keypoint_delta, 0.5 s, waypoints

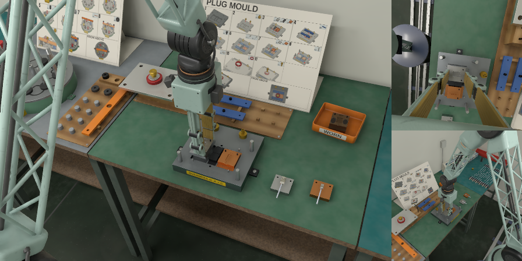R -52 813 749, 0 100 0, 43 0 90, 49. Base. Camera 1672, -7 72 70, 100 9 0

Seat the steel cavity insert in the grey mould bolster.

R500512500505500511495500490 B500500500
